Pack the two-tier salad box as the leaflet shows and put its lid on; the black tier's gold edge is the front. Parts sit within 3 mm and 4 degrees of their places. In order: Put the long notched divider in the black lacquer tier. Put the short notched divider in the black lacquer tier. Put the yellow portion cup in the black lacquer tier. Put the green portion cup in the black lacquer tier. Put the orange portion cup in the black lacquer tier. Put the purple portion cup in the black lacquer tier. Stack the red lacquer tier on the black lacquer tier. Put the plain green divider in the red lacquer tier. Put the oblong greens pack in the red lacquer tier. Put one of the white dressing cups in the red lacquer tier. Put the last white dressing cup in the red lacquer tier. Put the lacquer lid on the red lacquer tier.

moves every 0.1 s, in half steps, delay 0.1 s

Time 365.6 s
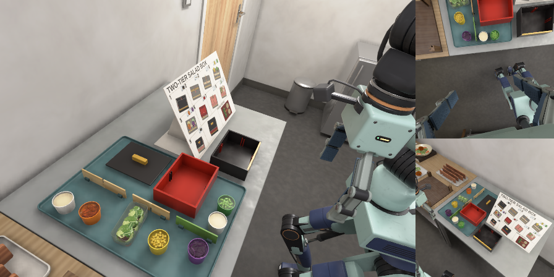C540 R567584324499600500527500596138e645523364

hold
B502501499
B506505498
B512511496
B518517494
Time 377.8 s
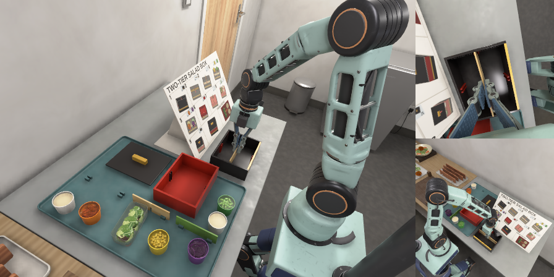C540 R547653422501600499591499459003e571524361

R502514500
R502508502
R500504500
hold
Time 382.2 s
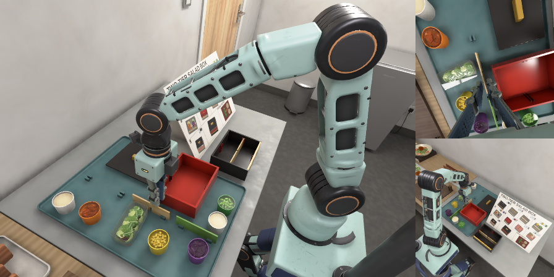C540 R482646355500600500541500591013e555527345

R498546500
R498540500
R500526500
R502512500
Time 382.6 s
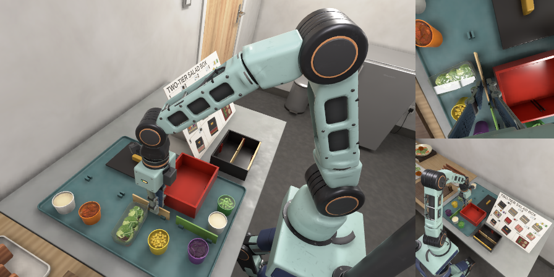C540 R482655354500600500541500591013e550530345

hold
hold
R500500500500500500487
hold
hold
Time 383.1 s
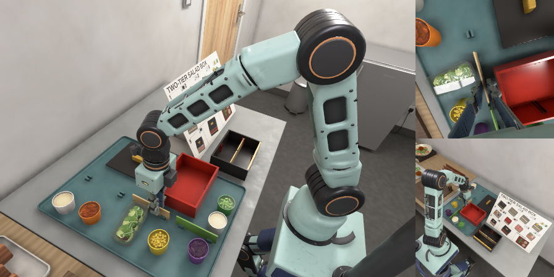C540 R482656354500600500541500591010e549530345

hold
hold
hold
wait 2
R500486500
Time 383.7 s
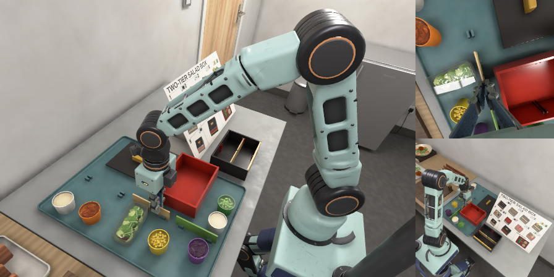C540 R482656354500600500541500591003e549530345

R500468500
R504450501
R508440499
R520440504
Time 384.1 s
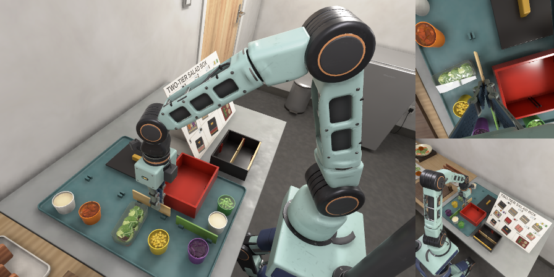C540 R482650354500600500541500591003e553528345

R535446511500500500500
R552458526500500502500
R566466541
R579476557502500500500
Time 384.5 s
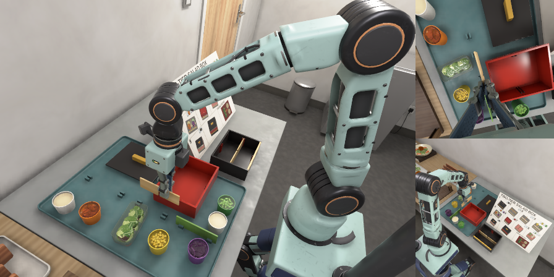C540 R490638357498600500541500591003e566524346

R588484573502500500500
R594490583502500502500
R591496588502500502500
R589500592
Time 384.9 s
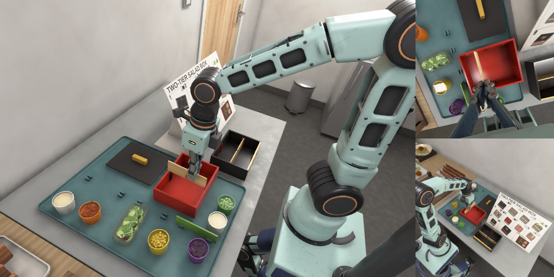C540 R509634372496600501541501591003e584521347

R588504596504500501500
R588506598504500503500
R585508599504500503500
R583512601
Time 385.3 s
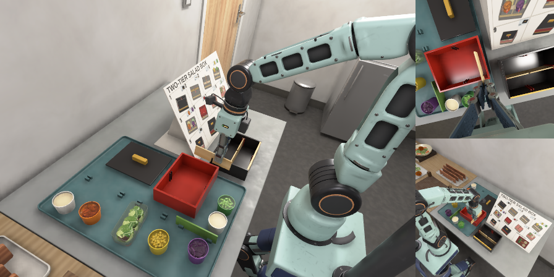C540 R529635392493600502541501591003e595521347

R579514598504500501500
R569516588
R558516572
R538514550
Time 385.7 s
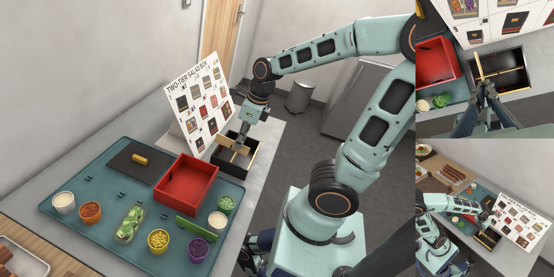C540 R546637412491600502541501591003e593521349

R522510533
R511504516
hold
R500500500
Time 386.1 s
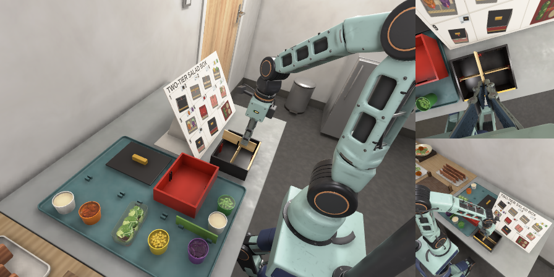C540 R552640419492600503541500591003e589521351

hold
hold
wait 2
R500506500
R502514498502500498500
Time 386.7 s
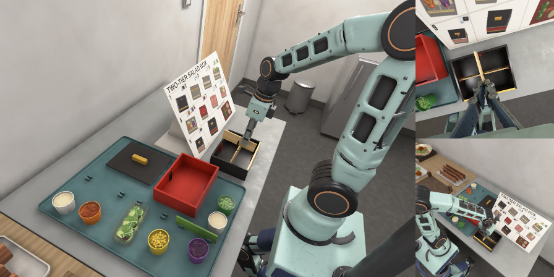C540 R552640419492600503541500591003e589521351

R504516499
R502514498
R504512501
R504510501498500498500
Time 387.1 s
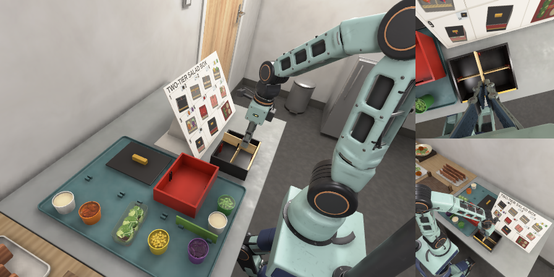C540 R553643419493600504541499591003e587521352

R500508500497500493500
R498510500496500489500
R496512501496500489500
R496514501497500493500
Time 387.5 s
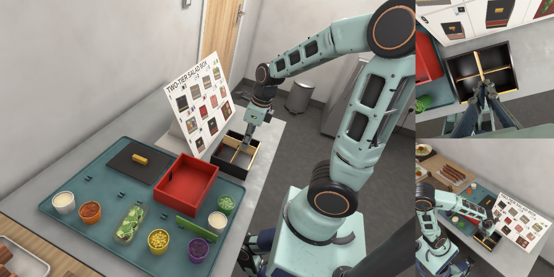C540 R553645419498600502541499591003e583521354

R498518502
R500524502e470506507
R500530500e466508508
R500532500e471508513
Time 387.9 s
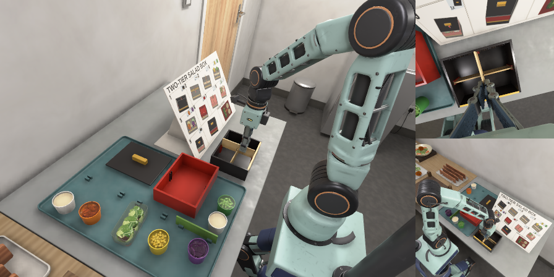C540 R552649419501600501541499591003e577522357

R502528500
R502520500
R500512500
R500508500
